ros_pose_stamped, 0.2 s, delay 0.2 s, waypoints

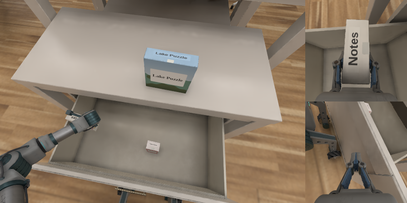R 244 -311 309, 50 61 -61, 86 -31 40, 0. L 571 480 292, 7 64 -77, 99 -12 -1, 49. Base. Camera 402 11 1111, 41 7 -91, 17 -98 0
right_pose: {position: {x: 0.2442, y: -0.3109, z: 0.3091}, orientation: {x: -0.685, y: -0.581, z: -0.432, w: 0.077}}
right_gripper: {position: 0.0000}
left_pose: {position: {x: 0.5708, y: 0.4801, z: 0.2918}, orientation: {x: -0.705, y: -0.622, z: -0.252, w: 0.228}}
left_gripper: {position: 0.0493}
base: {forward: 0.0000, left: 0.0000, turn_left: 0.000}

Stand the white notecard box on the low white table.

right_pose: {position: {x: 0.2441, y: -0.3111, z: 0.3090}, orientation: {x: -0.681, y: -0.582, z: -0.437, w: 0.075}}
left_pose: {position: {x: 0.5664, y: 0.4795, z: 0.3449}, orientation: {x: -0.728, y: -0.593, z: -0.262, w: 0.222}}
left_gripper: {position: 0.0456}
base: {forward: 0.0001, left: -0.0006, turn_left: 0.000}
